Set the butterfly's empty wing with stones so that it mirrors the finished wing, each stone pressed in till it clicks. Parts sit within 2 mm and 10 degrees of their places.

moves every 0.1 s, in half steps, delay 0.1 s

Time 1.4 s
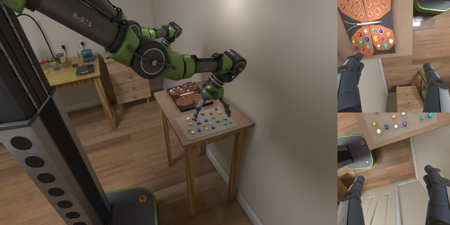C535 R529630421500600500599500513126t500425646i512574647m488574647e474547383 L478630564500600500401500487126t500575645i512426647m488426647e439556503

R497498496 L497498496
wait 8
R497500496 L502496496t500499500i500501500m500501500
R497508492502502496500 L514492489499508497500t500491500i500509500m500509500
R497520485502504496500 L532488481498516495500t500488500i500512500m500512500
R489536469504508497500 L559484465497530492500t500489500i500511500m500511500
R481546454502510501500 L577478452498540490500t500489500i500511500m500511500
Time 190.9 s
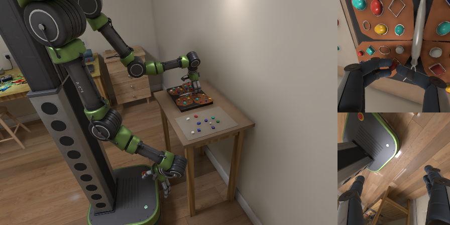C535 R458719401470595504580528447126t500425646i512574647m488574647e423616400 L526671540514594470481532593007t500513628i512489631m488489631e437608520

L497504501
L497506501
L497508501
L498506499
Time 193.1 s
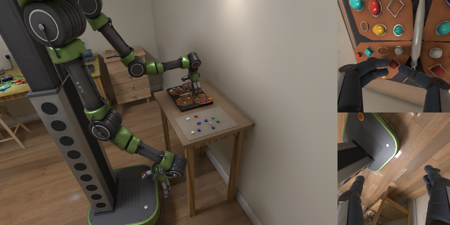C535 R458719401470595504580528447126t500425646i512574647m488574647e423616400 L526672540512595472482529594018t500518629i512483630m488483631e438608520

L508482468519504515500
L504494471514502512500
L502508483
L500516491
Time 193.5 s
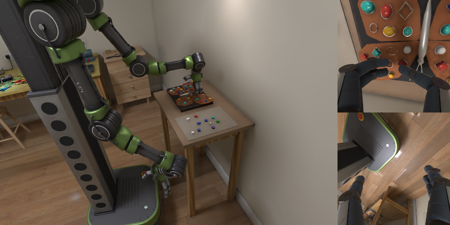C535 R458719401470595504580528447126t500425646i512574647m488574647e423616400 L527669535504598482481518596018t500518629i512483630m488483631e442606517

L498524499
L496524503
L495528504
L495530504
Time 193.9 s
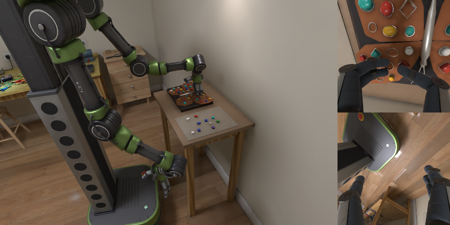C535 R458719401470595505580528447126t500425646i512574647m488574647e423616400 L527672535504598483481517597014t500514626i512483630m488483631e443606517

L496528503t500505504
L497526501t500507506
Lt500509508
L497518496t500511510
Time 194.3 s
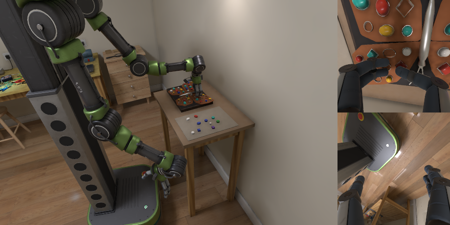C535 R458719401470595505580528447126t500425646i512574647m488574647e423616400 L527673536504599484481517597012t500512623i512483630m488483631e443605517

L499498493t500513511
L498478490t500515512
L495472502t500515511
L490474515t500513508
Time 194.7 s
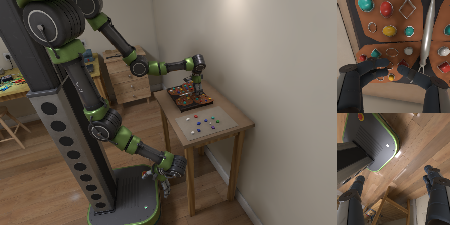C535 R458719401470595505580528447126t500425646i512574647m488574647e423616400 L527671535503599483481517597017t500517630i512483630m488483631e443606517

L487484525
L486492522t500502500
L491494513t500493495
Lt500491494
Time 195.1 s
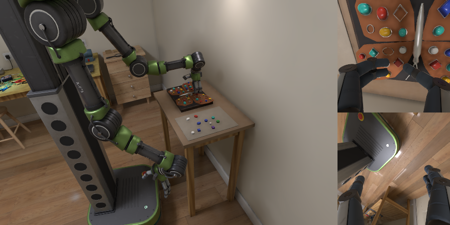C535 R458719401470595504580528447126t500425646i512574647m488574647e423616400 L525669538503598482481518597027t500527635i512483630m488483631e441607518

Lt500493495
hold
hold
hold
L497500485502498501500
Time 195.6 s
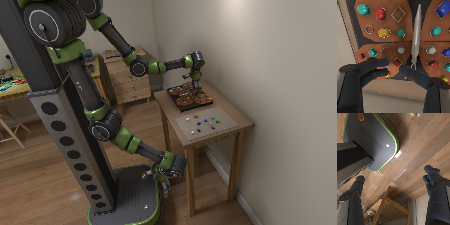C535 R458719401470595504580528447126t500425646i512574647m488574647e423616400 L525668538503598482481518597019t500518630i512483630m488483631e441607518

L495500466504496500500
L496500439506494501500
L494500416506492501500
L493498397508490502500
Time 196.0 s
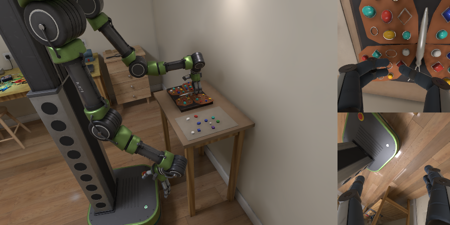C535 R458719401470595504580528447126t500425646i512574647m488574647e423616400 L525668534503599484479516597018t500518629i512483630m488483631e441607516

L492498385508490502500
L491498378508490502500
L492500376507490504500
L493502375507490504500
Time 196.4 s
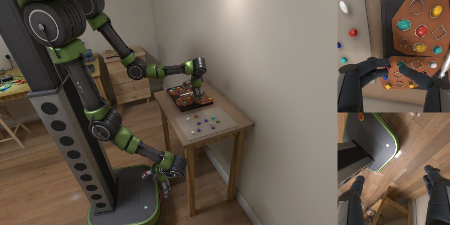C535 R458719401470595504580528447126t500425646i512574647m488574647e423616400 L524668516503599489474511596018t500518629i512483630m488483631e440607509

L493508375505490503500
L493526375506490501500
L491542378506490501500
L490540384507490504500
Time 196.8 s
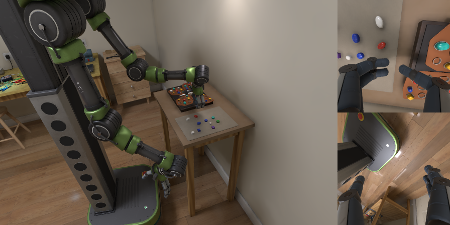C535 R458719401470595504580528447126t500425646i512574647m488574647e423616400 L523670495502600494468507594018t500518629i512483630m488483631e443605501

L492528394507490504500
L493514413505492503500
L494506429504492502500
L495502453504494502500
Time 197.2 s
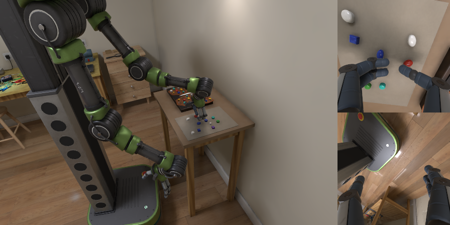C535 R458719401470595504580528447126t500425646i512574647m488574647e423616400 L522676477500600498463502593018t500518629i512483630m488483631e449600492

L496500469502494501500
L497500485
hold
L498500499500500500500
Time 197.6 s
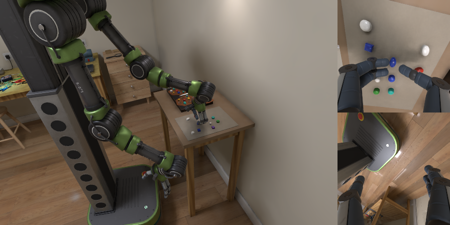C535 R458719401470595505580528447126t500425646i512574647m488574647e423616400 L521676470500600500459500591018t500518629i512483630m488483631e452597488

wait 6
L498498504
hold
hold
L496498503
hold
hold
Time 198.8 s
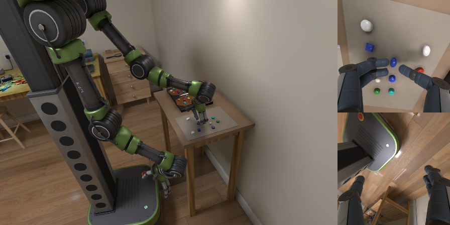C535 R458719401470595505580528447126t500425646i512574647m488574647e423616400 L521676470500600500459500591018t500518629i512483630m488483631e452596488

hold
L497508501
L497516501
L497522501
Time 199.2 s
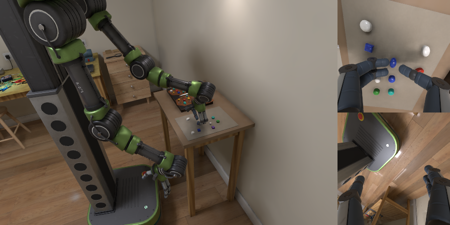C535 R458719401470595505580528447126t500425646i512574647m488574647e423616400 L521677470500600500459499591018t500518629i512483630m488483631e452597488

L497522501
L497518501
L497514501
hold
